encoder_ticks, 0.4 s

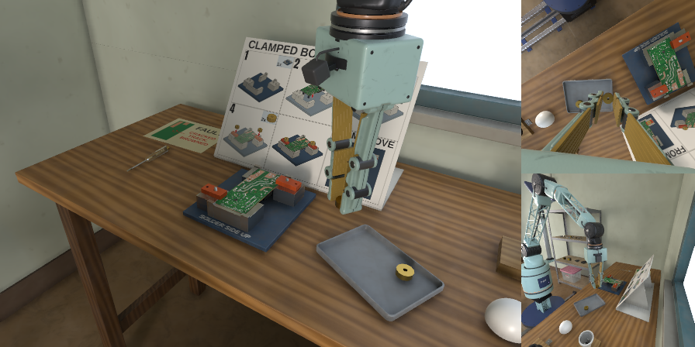R joints 5 38 91 -1 50 -147, 867 -78 119, 3 -2 -100, 61 79 0, 26. Torso joints 22. Camera 388 -219 440, 73 45 -51, 54 -84 1
2105,2480,3078,2037,2615,378,26,22

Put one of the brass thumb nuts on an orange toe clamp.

2035,2520,2984,2048,2671,229,20,22
